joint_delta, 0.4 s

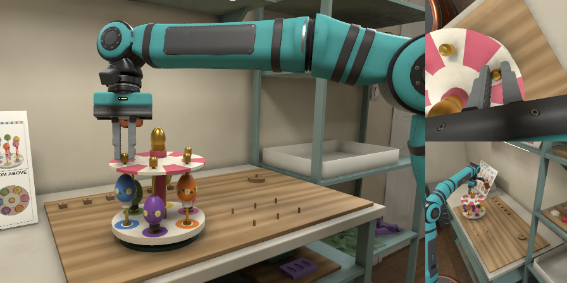R joints -59 12 76 14 99 62, 374 619 196, -27 1 -96, 4 100 0, 15. Base. Camera -261 583 318, 96 -22 -16, -22 -98 1

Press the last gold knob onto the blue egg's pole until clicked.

R497492481491521508557 B500500500
